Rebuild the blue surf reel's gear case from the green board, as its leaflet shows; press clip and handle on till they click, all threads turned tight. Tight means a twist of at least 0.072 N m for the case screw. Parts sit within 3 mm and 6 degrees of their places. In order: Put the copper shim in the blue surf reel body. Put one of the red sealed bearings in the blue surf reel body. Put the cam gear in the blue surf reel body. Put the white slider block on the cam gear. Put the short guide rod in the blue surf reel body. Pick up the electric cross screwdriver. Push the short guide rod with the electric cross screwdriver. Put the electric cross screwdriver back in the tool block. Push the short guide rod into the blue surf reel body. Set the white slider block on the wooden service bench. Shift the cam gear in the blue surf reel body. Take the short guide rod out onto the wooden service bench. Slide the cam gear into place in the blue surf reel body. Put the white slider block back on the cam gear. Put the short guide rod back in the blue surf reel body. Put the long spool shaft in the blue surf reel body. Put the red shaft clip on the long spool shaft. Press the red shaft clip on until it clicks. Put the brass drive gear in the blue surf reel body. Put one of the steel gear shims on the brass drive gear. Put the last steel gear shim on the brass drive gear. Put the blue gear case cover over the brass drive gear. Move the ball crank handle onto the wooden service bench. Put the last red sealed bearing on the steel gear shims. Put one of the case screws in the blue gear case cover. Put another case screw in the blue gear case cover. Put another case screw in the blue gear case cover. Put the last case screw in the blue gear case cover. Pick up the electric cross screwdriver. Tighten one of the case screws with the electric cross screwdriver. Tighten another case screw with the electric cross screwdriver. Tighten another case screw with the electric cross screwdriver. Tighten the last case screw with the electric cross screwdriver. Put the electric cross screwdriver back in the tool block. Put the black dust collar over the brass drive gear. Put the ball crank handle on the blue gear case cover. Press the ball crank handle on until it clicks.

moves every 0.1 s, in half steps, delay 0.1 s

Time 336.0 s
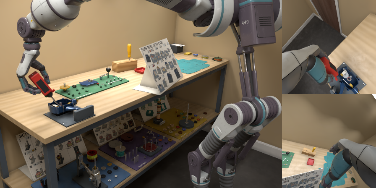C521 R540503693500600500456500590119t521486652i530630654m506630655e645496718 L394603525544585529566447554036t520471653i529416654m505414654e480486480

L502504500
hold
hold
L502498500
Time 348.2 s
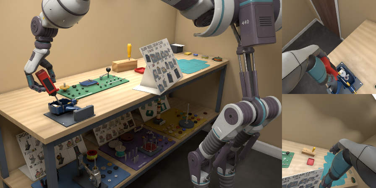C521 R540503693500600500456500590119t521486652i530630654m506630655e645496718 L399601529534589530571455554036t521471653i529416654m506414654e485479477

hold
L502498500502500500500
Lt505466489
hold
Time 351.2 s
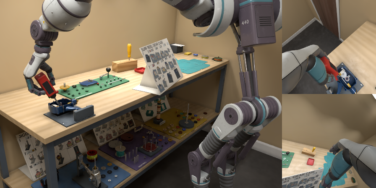C521 R540503693500600500456500590119t521486652i530630654m506630655e645496718 L399604526531588536571454553036t522471653i529415654m505415654e487480475

Lt501466489
L500500502
L501498504
L503498504
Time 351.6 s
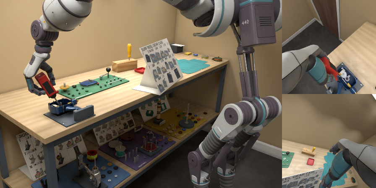C521 R540503693500600500456500590119t521486652i530630654m506630655e645496718 L399604526531588536571454553036t521471653i529416654m505414654e488480475

L502496502
L502496502
hold
L502498502
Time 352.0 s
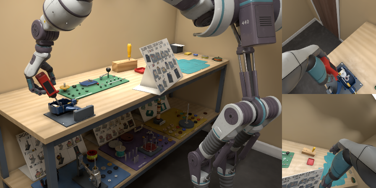C521 R540503693500600500456500590119t521486652i530630654m506630655e645496718 L400603526531588536571454553036t521471653i529416654m505414654e488479475

hold
hold
hold
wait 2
L503494504500500500500
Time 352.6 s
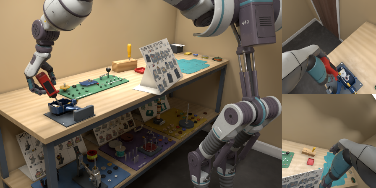C521 R540503693500600500456500590119t521486652i530630654m506630655e645496718 L400603527531588536571454553036t521471653i529416654m505414654e488479475

L505490507498500502500
L505488507497500505500
L507490507495500505500
L507490507496500503500
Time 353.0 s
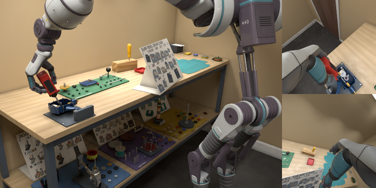C521 R540503693500600500456500590119t521486652i530630654m506630655e645496718 L400602527529590534572456554036t521471653i529416654m505414654e488477475

L505490507496500503500
L505490507496500503500
L508490509496500503500
L507490507496500503500
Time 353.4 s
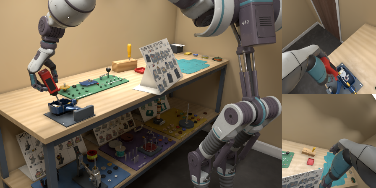C521 R540503693500600500456500590119t521486652i530630654m506630655e645496718 L402601529526592531573460555036t521471653i529416654m505414654e489474476

L508490509496500503500
L508490509496500503500
L508490509496500503500
L505492507494500503500
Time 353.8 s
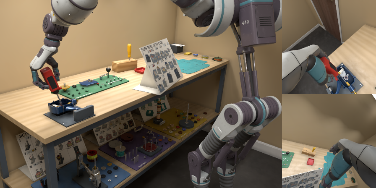C521 R540503693500600500456500590119t521486652i530630654m506630655e645496718 L403599530524593528574464557036t521471653i529416654m505414654e489472477

L505492507495500505500
L505490507497500505500
L507490507496500503500
L507490507494500503500
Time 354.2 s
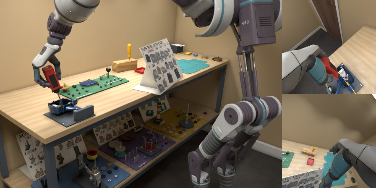C521 R540503693500600500456500590119t521486652i530630654m506630655e645496718 L404598532521595524575469558036t520471653i529416654m505414654e490470478

L508492509494500503500
L508492509494500503500
L507492507495500505500
L508492509497500505500
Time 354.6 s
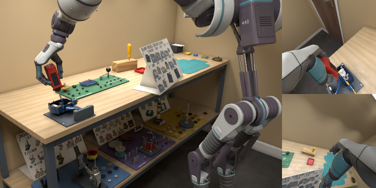C521 R540503693500600500456500590119t521486652i530630654m506630655e645496718 L406596533518596520576473559036t520471653i529416654m505414654e490468479

L508492509496500503500e502500498
L505492507494500503500
L506492509496500503500
L505496505498500502500
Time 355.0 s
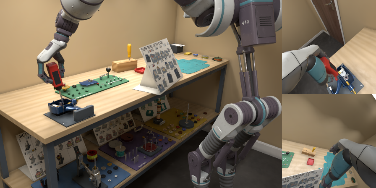C521 R540503693500600500456500590119t521486652i530630654m506630655e645496718 L407595534515597517577478560036t520471653i529416654m505414654e490467479

hold
hold
hold
hold
L493500518497502494500
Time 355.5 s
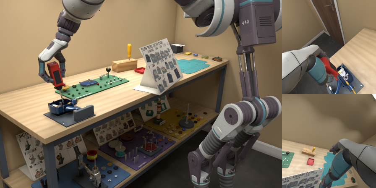C521 R540503693500600500456500590119t521486652i530630654m506630655e645496718 L407595535514598516577479560036t520471653i529416654m505414654e490467480

L486504535496504489500
L482508542495506487500
L481508536496506489500
L491508526
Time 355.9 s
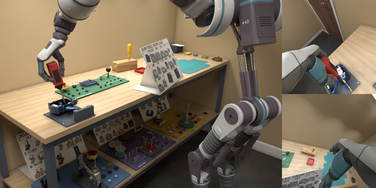C521 R540503693500600500456500590119t521486652i530630654m506630655e645496718 L405596542522597513577475558036t520471653i529416654m505414654e485471483

L503510514500502498500
L507510503
L506512501
L502512502
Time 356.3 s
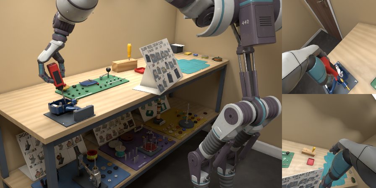C521 R540503693500600500456500590119t521486652i530630654m506630655e645496718 L405599544524596512577473557036t520471653i529416654m505414654e481474485

L500510502
L500504502
hold
hold
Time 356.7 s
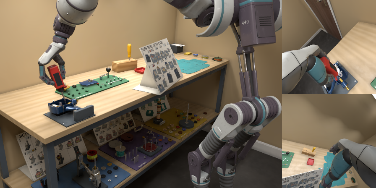C521 R540503693500600500456500590119t521486652i530630654m506630655e645496718 L405601545524596512577473557036t520471653i529416654m505414654e480475485

hold
hold
hold
L500498498
L499498496
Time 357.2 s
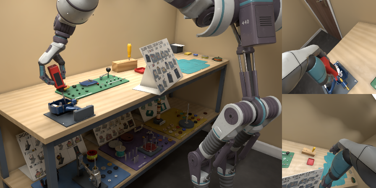C521 R540503693500600500456500590119t521486652i530630654m506630655e645496718 L405601545524596512577474557036t520471653i529416654m505414654e480475485

hold
hold
Lt504466489
hold
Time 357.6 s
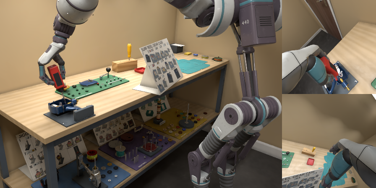C521 R540503693500600500456500590119t521486652i530630654m506630655e645496718 L405601544524596512577473557036t520471653i529416654m505414654e481475485

L502498500
hold
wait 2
L502498498
hold
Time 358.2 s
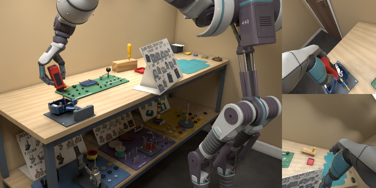C521 R540503693500600500456500590119t521486652i530630654m506630655e645496718 L405601544524596512577474557036t521471653i529416654m505414654e481475485

hold
hold
L502498500
hold
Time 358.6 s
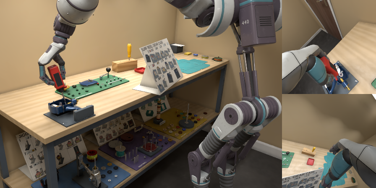C521 R540503693500600500456500590119t521486652i530630654m506630655e645496718 L405601544524596512577474557036t521471653i529416654m505414654e481474485

hold
hold
L502498500
hold
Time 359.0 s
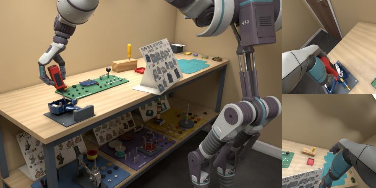C521 R540503693500600500456500590119t521486652i530630654m506630655e645496718 L406601544524596512577474557036t521471653i529416654m505414654e481474485

hold
L502496500
hold
hold
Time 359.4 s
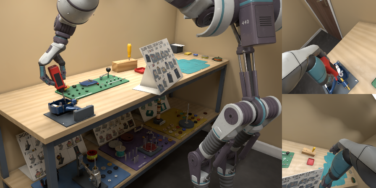C521 R540503693500600500456500590119t521486652i530630654m506630655e645496718 L406601544524596512577474557036t521471653i529416654m505414654e481474485

L502498498
hold
hold
hold
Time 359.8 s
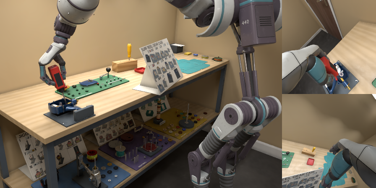C521 R540503693500600500456500590119t521486652i530630654m506630655e645496718 L406601543524596512577473557036t521471653i529416654m505414654e481474485

hold
L502498500
hold
Lt502466489m502513495
hold
L502498498
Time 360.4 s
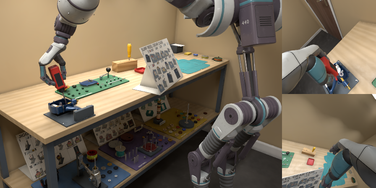C521 R540503693500600500456500590119t521486652i530630654m506630655e645496718 L406601543524596512577473557036t521471653i529416654m506414654e481474485

hold
hold
hold
hold
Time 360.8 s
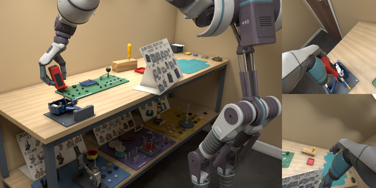C521 R540503693500600500456500590119t521486652i530630654m506630655e645496718 L406601543524596512577473557036t521471653i530416654m506414654e482473485

L502498500
hold
hold
hold
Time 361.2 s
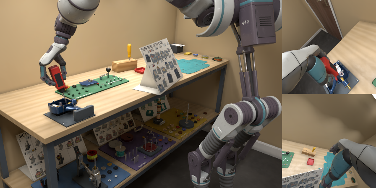C521 R540503693500600500456500590119t521486652i530630654m506630655e645496718 L407601543524596512577473557036t521471653i530416654m506414654e482473485

hold
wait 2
L500496498
hold
L500498498
